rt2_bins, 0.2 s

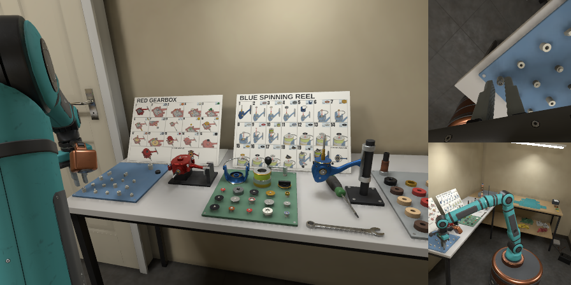R 596 499 41, 0 0 -100, 90 -43 0, 17. Base. Camera -18 -216 430, 89 31 -33, 31 -95 -7

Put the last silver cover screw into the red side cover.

0 127 128 123 128 128 128 216 128 128 128
